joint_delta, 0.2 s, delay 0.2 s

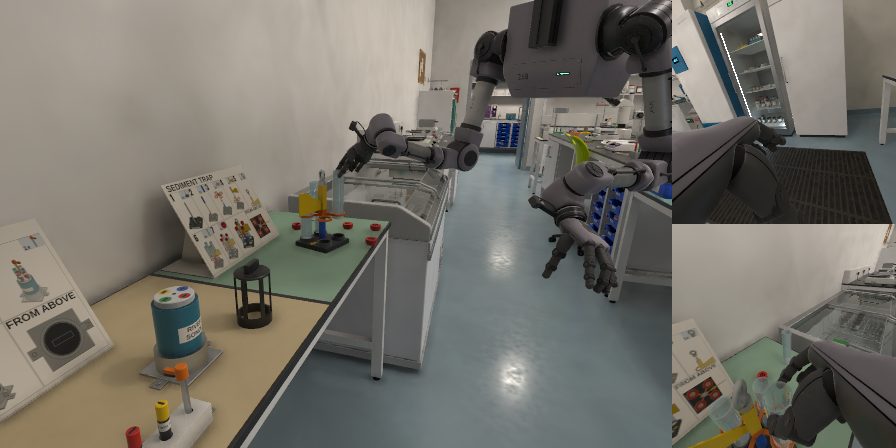R joints 8 4 98 -40 -89 120, 494 -426 1056, 56 -17 -81, -37 -93 -7, 21, tips 15 21 124, 22 69 125, 5 45 63, -12 43 56, -28 40 51. L joints -29 4 122 134 67 -82, 326 315 931, 44 12 -89, -16 -96 -21, 96, tips 15 12 123, 26 -105 124, 5 -106 125, -16 -106 122, -40 -102 103. Torso joints 629. Base. Camera 1110 779 1284, -43 -86 -29, -89 45 0

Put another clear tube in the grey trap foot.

R481498413491580569485t503518496i499484495m500500500r500500500l500500500 L500500500500500500500 B500500500
